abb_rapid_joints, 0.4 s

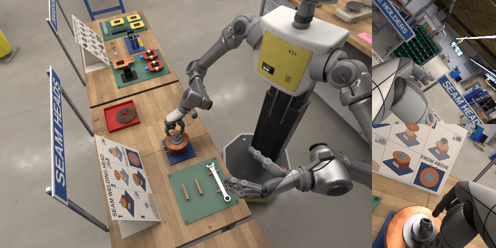R joints 19 36 -40 121 5 -95 85, 569 -230 133, 8 14 -99, 85 -53 -1, 30, tips 13 19 134, 17 83 136, 7 47 80, -11 43 71. L joints 28 62 -11 123 70 -31 99, 648 225 534, 16 -99 -4, -98 -17 6, 104, tips 9 10 133, 25 -112 135, 7 -113 135, -11 -113 131. Torso joints 858. Base. Camera 927 370 1121, -35 -49 -80, -75 65 -7
T_ROB_R: MoveAbsJ [19.0,36.1,-40.3,121.4,4.7,-95.4,85.3], vmax, fine, tool0;
T_ROB_R: g_MoveTo 30.3;
T_ROB_R: Set_thumb [13.3,18.5,134.0];
T_ROB_R: Set_index [16.5,82.8,135.7];
T_ROB_R: Set_middle [6.9,47.2,79.7];
T_ROB_R: Set_ring [-10.9,43.4,71.4];
T_ROB_L: MoveAbsJ [27.5,61.9,-10.6,123.4,70.4,-31.0,98.9], vmax, fine, tool0;
T_ROB_L: g_MoveTo 103.7;
T_ROB_L: Set_thumb [8.8,9.9,133.1];
T_ROB_L: Set_index [24.9,-112.5,134.8];
T_ROB_L: Set_middle [6.5,-112.5,135.3];
T_ROB_L: Set_ring [-11.4,-113.1,131.3];
Set_torso [857.9];
Set_base [0.0,0.0,0.0];

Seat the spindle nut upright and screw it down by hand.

T_ROB_R: MoveAbsJ [22.8,36.4,-43.8,120.4,5.5,-101.7,82.9], vmax, fine, tool0;
T_ROB_R: g_MoveTo 30.1;
T_ROB_R: Set_thumb [13.8,18.7,134.1];
T_ROB_R: Set_index [16.5,82.5,135.6];
T_ROB_R: Set_middle [6.9,47.3,79.6];
T_ROB_R: Set_ring [-10.9,43.4,71.5];
T_ROB_L: MoveAbsJ [27.5,62.0,-10.6,123.4,70.4,-31.0,98.8], vmax, fine, tool0;
Set_base [0.0,0.1,0.0];
